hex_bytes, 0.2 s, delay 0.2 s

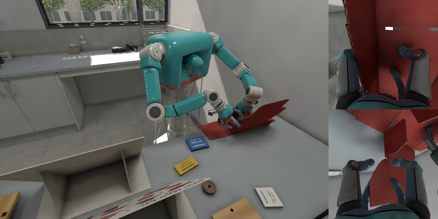R 385 515 622, 71 69 -17, 71 -67 23, 55, tips 0 -34 123, 34 0 123, 0 34 123, -35 0 123. L 504 609 809, -5 97 24, 91 15 -40, 79, tips 0 47 123, 48 0 123, 0 -46 123, -34 0 122. Base. Camera 630, 0 57 82, 100 0 0

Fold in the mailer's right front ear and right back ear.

8C481079E800800800903800800800800800800800800800800800800800800800800800800648800800800800800800800800800800800800800800800
